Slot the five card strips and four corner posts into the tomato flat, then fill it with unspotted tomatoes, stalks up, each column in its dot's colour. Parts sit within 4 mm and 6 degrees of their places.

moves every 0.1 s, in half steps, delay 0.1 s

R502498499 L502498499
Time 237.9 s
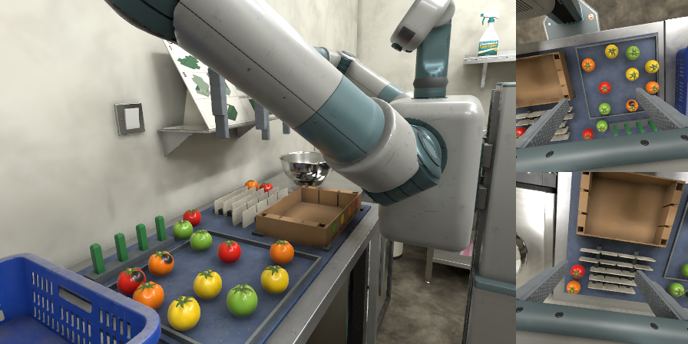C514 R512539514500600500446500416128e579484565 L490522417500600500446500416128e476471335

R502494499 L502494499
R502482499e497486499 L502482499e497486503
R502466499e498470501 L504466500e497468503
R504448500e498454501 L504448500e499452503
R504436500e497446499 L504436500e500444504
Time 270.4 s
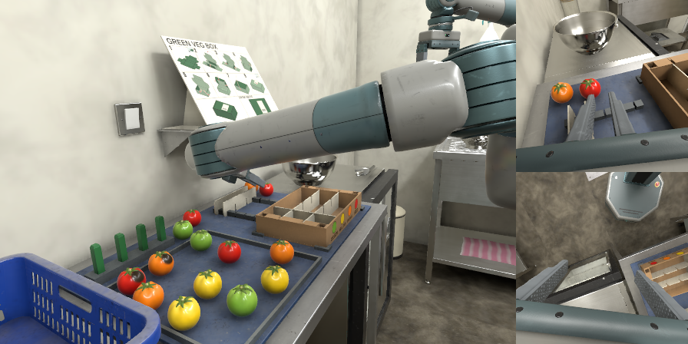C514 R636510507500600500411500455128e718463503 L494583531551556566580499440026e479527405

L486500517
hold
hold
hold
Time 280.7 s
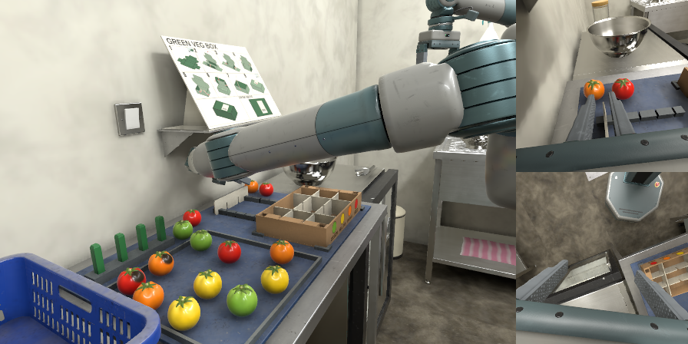C514 R636510507500600500411500455128e718463503 L483583540547548574584500446026e485532413

L505528496
L505540496
L503536497
L501524497
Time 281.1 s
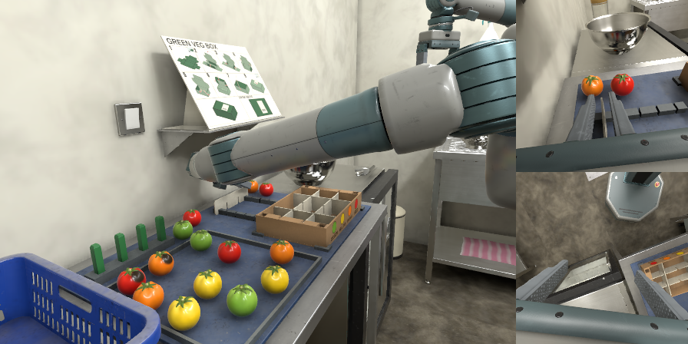C514 R636510507500600500411500455128e718463503 L484588540547548574584500446026e486535414

hold
hold
hold
L503498497500500500474
hold
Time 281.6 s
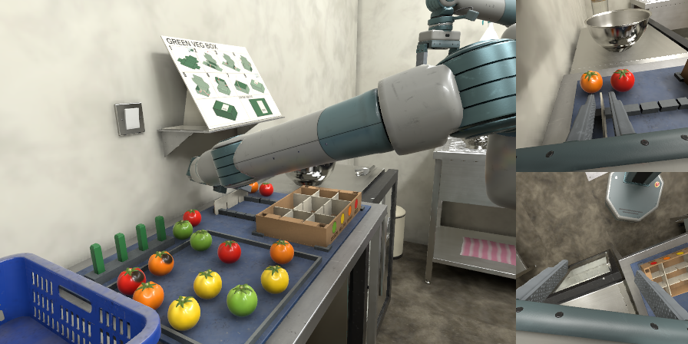C514 R636510507500600500411500455128e718463503 L483590540547548574584500446026e487536414

hold
hold
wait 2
L503476497
L503458497
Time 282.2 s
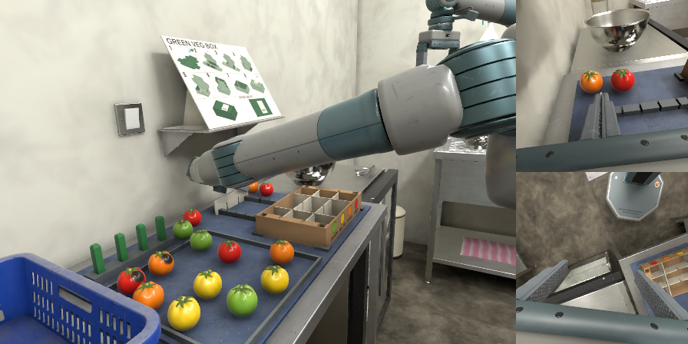C514 R636510507500600500411500455128e718463503 L483590540547548574584500446002e487536414

L505446496500502500500
L512450488502506499500
L534454469505516496500
L560454449508526494500
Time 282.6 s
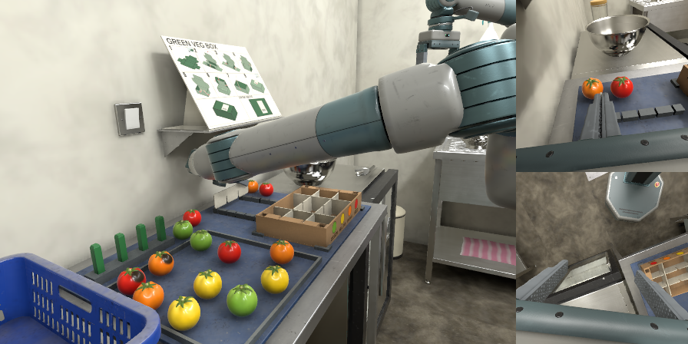C514 R636510507500600500411500455128e718463503 L485582539549547573583500445002e484532411

L585458426509540491500
L605464411511548491500
L614468403512556488500e493510479
L618474396509558487500e497512484
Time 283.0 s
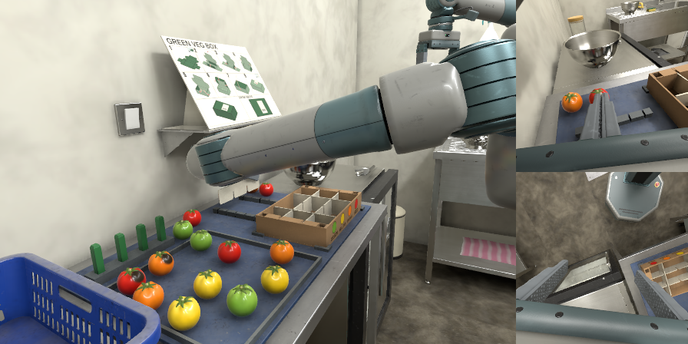C514 R636510507500600500411500455128e718463503 L499576527565541563569500428002e480533403

L617472395508560488500e501508497
L616472393504562489500
L614470392503562492500
L611470391502564495500
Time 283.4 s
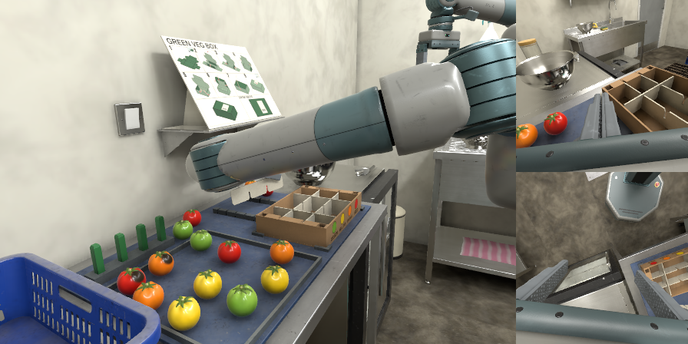C514 R636510507500600500411500455128e718463503 L518572510585534539541500409002e479534401

L610470389501568497500
L607474388501572502500e517486543
L604484385501576506500
L599496385500578511500
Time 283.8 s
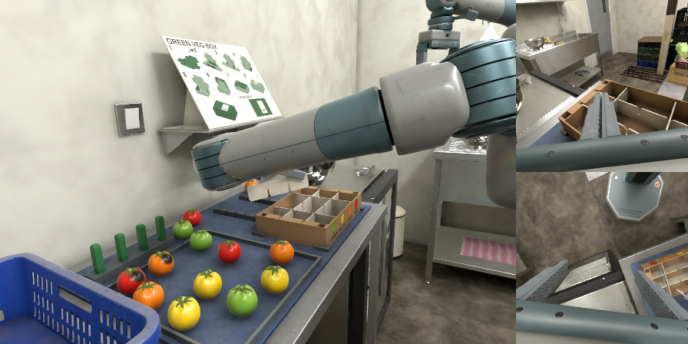C514 R636510507500600500411500455128e718463503 L536567491594533504504501400002e480532405

L590514389503578516500
L578524401505576522500
L557528422507564521500e533486560
L539524445507548516500e527488545
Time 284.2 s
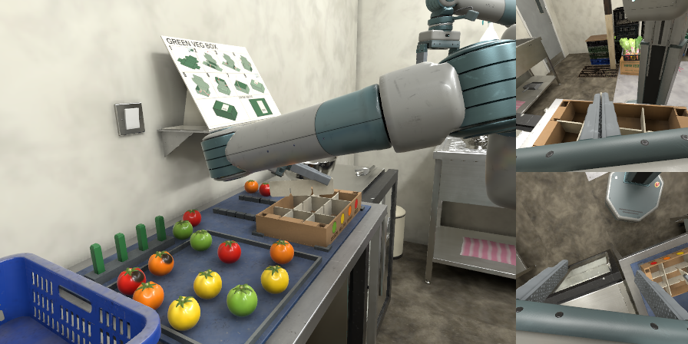C514 R636510507500600500411500455128e718463503 L551570474583543465461501408002e485530414

L521514469504528509500e518490529
hold
hold
hold
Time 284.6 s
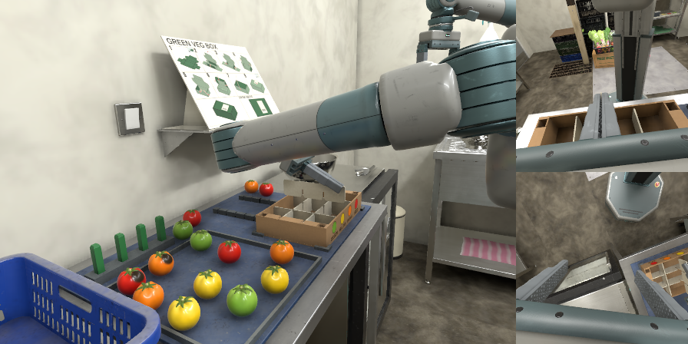C514 R636510507500600500411500455128e718463503 L555572468574548453446500416002e487529417

hold
L501498497
hold
hold
L498498496
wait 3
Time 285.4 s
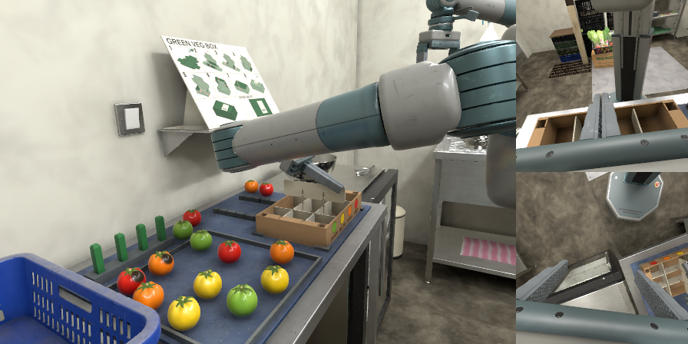C514 R636510507500600500411500455128e718463503 L554572468574548453446500416002e487529417

L501512497
L500526500500498500500
L500538500
L500546500
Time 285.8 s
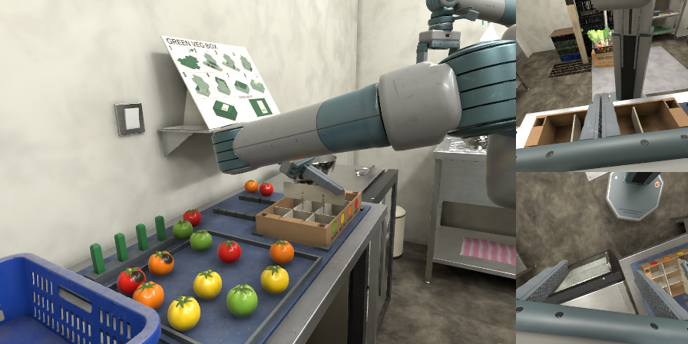C514 R636510507500600500411500455128e718463503 L554576469574548453447500415002e487531417

L501554497
L501562497
L501560497
L501550497
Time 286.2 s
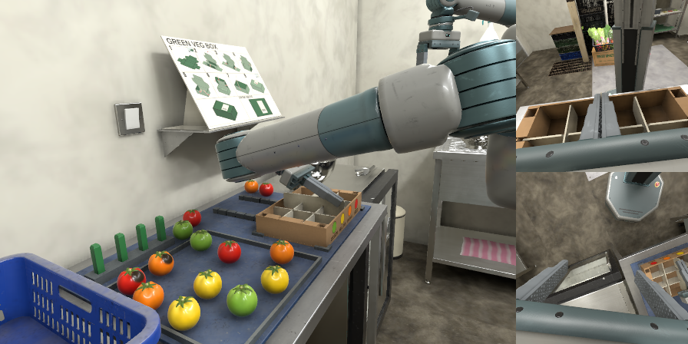C514 R636510507500600500411500455128e718463503 L554585469574548453447500415002e489536418

L502532495500500500500
hold
hold
hold
hold
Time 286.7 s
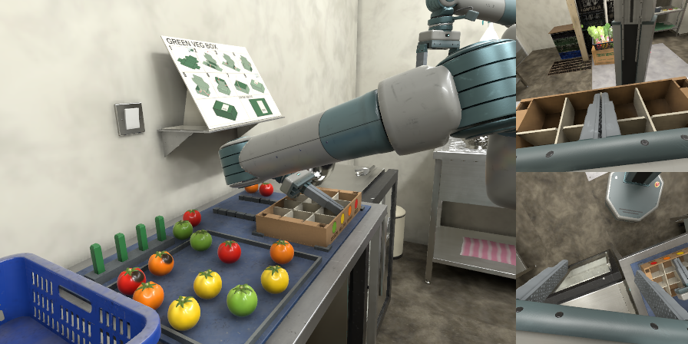C514 R636510507500600500411500455128e718463503 L554589469574548453447501415002e490538418

L501502497500500500524
hold
hold
hold
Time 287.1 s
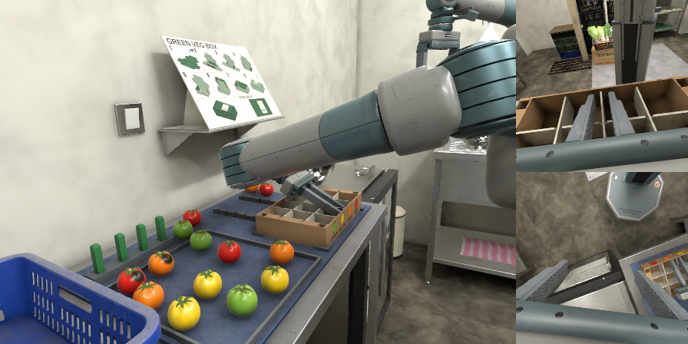C514 R636510507500600500411500455128e718463503 L554590469574548453447500415026e490538418

L501494497
L500476496
L498456496
L486444493502494505500
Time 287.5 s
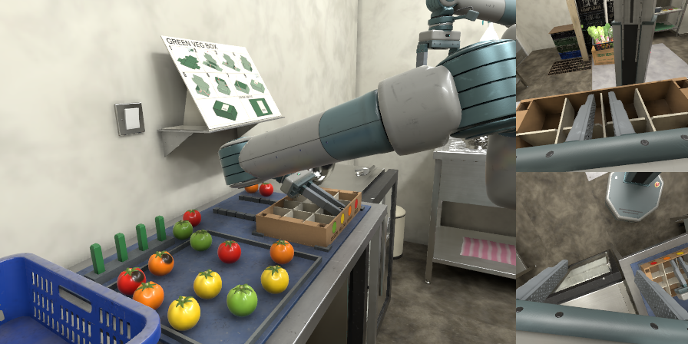C514 R636510507500600500411500455128e718463503 L554587469574548453447500415026e489537417

L470444487504486509510e460458461
L437456476509468520500e431446415
L406466468512454527500e416440371
L383478459514444535500e413436342
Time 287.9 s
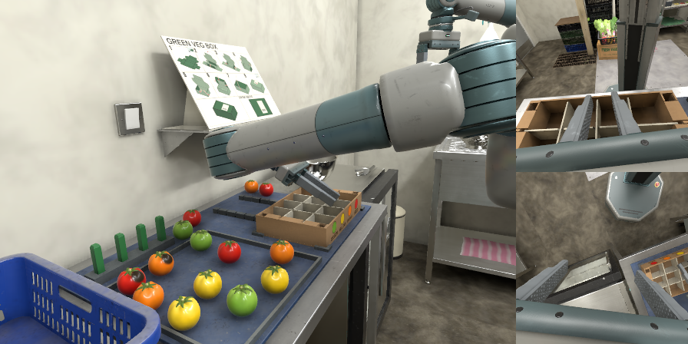C514 R636510508500600500411500455128e718463503 L546579466575557467460499408036e479528405

L372484455513438538500e426438336
L368490454507438541500e443440339
L365494453504436542500e458444343
L363496454500436544500e472450361
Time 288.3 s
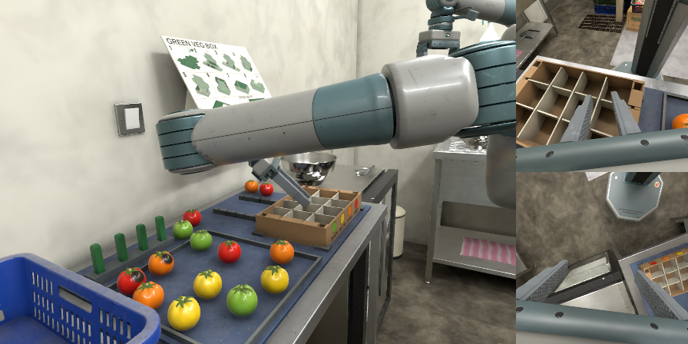C514 R636509507500600500411500455128e718463503 L523577458566575497495500400036e468517376

L361496451497436543500e483452374
L361496449493438543500
L359494445488438543500
L359494445483438541500
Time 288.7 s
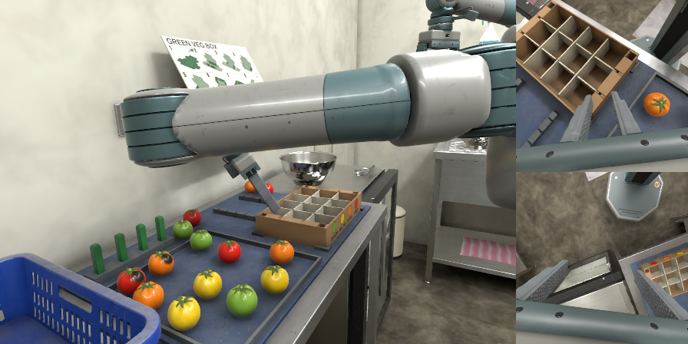C514 R636510507500600500411500455128e718463503 L499577450543589515532500405036e466510355

L358494443480438538500
L358494448476440535500
L356492453475442533500
L355492466476448529500e498484510
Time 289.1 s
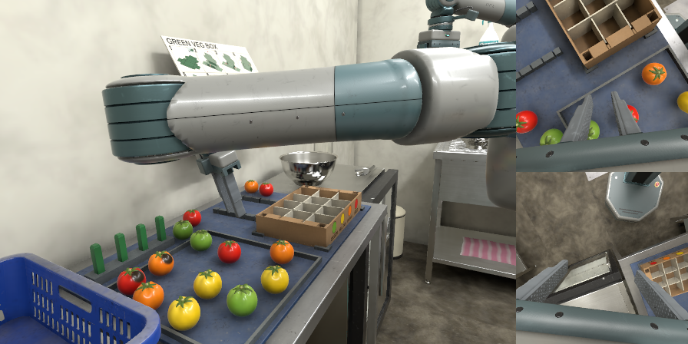C514 R636509507500600500411500455128e718463503 L475576441518597514564500423036e466507347

L355492480478454523500e497486532
L357494499480462518500e496488559
L360494515482470515500
L368494533485478511500
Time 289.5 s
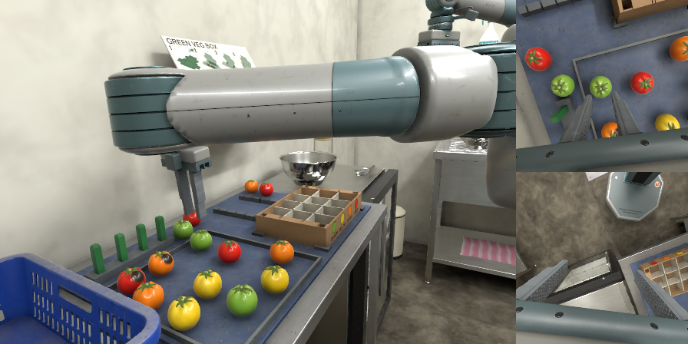C514 R635509507500600500411500455128e718463503 L450575440504600505581499441036e465505353

L377494544491486509500
L404496545
L431496538
L464498523
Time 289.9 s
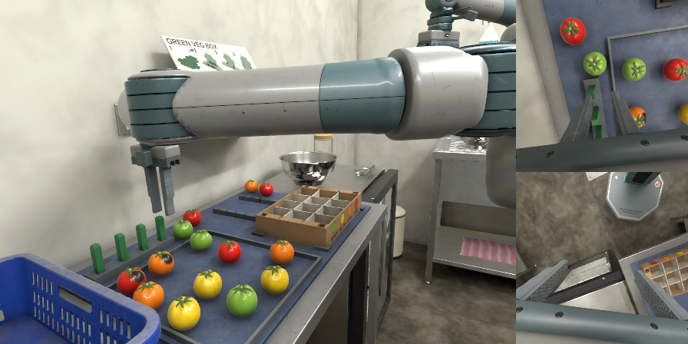C514 R635510507500600500411500455128e718463503 L431575446501600500585499447036e466505368

hold
hold
L503496501
hold
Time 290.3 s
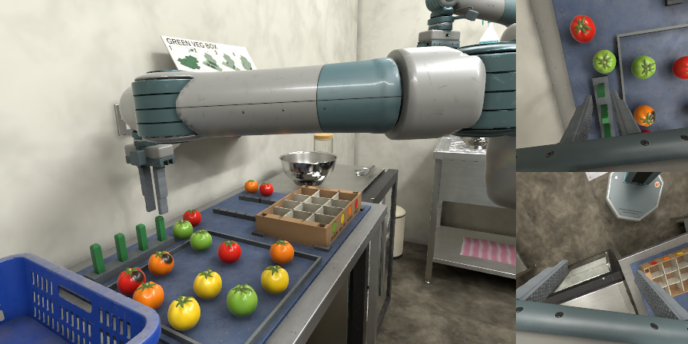C514 R636509507500600500411500455128e718463503 L429575448500600501584500446036e466505370

L503498501
L503508503498500501500
L502520505
L502534505
L503542503
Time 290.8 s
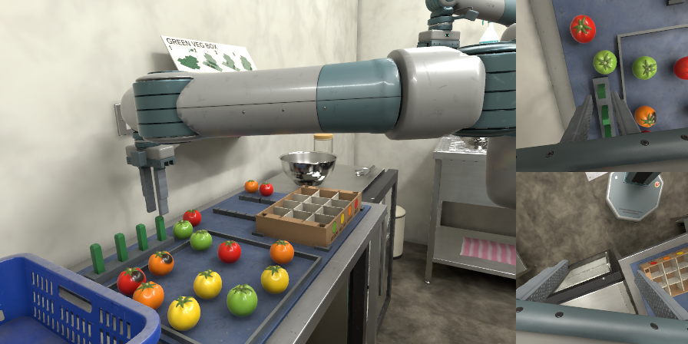C514 R636510507500600500411500455128e718463503 L429577449500600500584500446036e466506372

L503540501501500502500
L503530501
L504516498
L504506498
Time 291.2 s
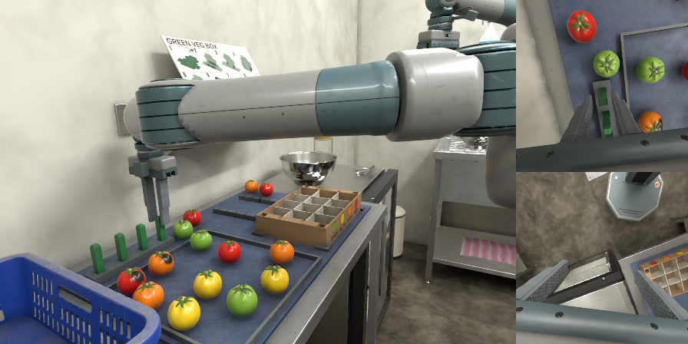C514 R635510507500600500411500455128e718463503 L429583449500600500584500446036e466508372

hold
hold
L502498499500500500464
hold
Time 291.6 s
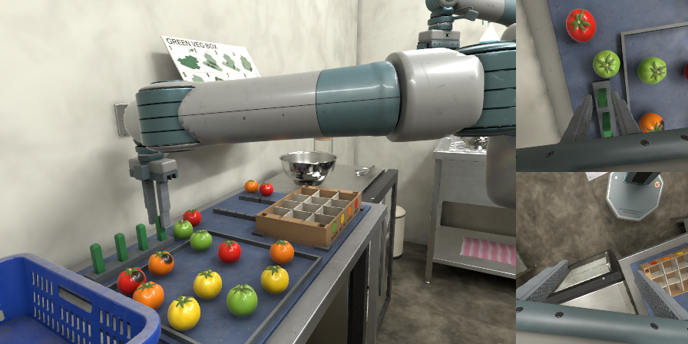C514 R636510507500600500411500455128e718463503 L429584449500600500584500446031e466509372

hold
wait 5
L503496501
hold
hold
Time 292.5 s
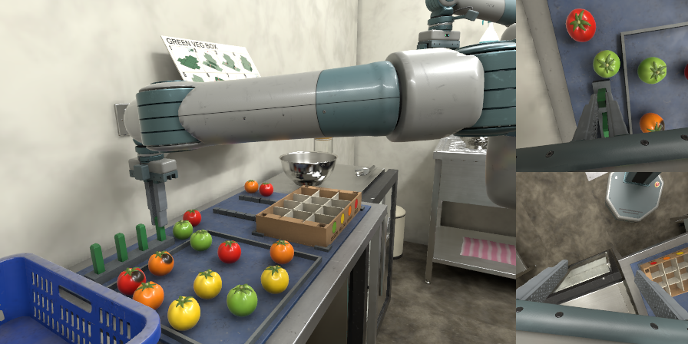C514 R636510507500600500411500455128e718463503 L429584449500600500584500446015e466509372

hold
L504474498
L504448498
L508412499
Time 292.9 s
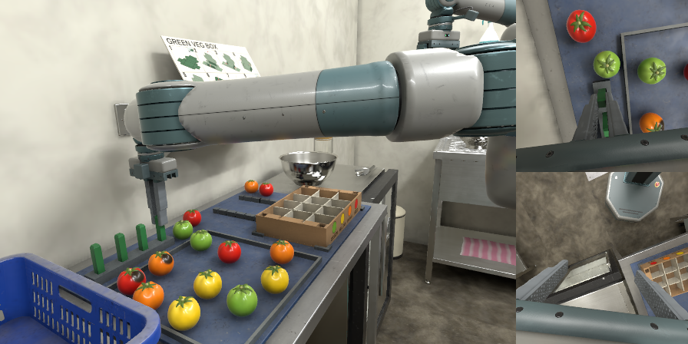C514 R635510507500600500411500455128e718463503 L429581449500600500584500446015e466507372

L519392498
L540392497502500499500
L566408495505500496500e498464472
L599438495506502495500
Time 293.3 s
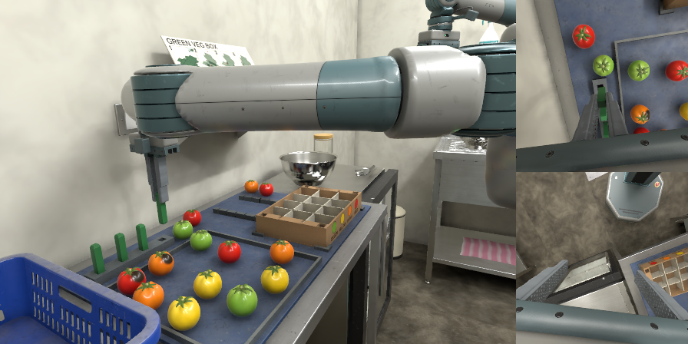C514 R636510507500600500411500455128e718463503 L434564449500600501584501446015e466501369

L623462495506502495500
L638486499505502496500
L641500507504500494500
L643512515
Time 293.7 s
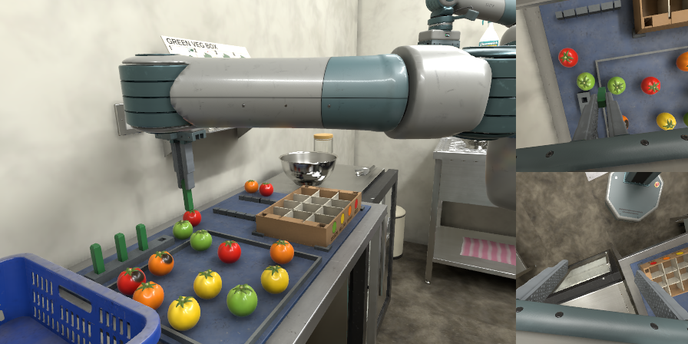C514 R636509507500600500411500455128e718463503 L455560449501600505584502446015e466500361

L641516522
L638518530497500499500e503500545
L635520538495498502500e505498564
L630520545493498503500e509498588
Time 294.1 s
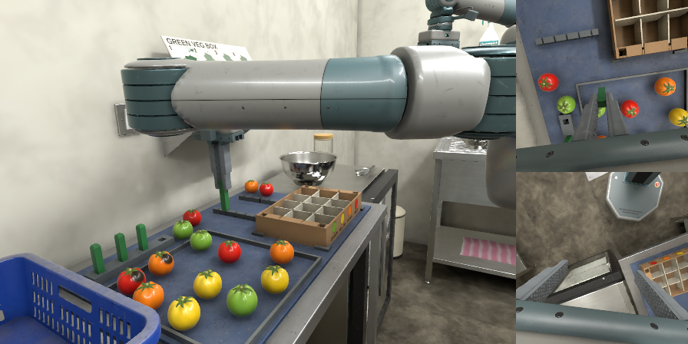C514 R635509507500600500411500455128e718463503 L478563454502600504584501446015e466500367

L620520547493498503500e514500595
L598516542493500503500
L573512531
L541504517
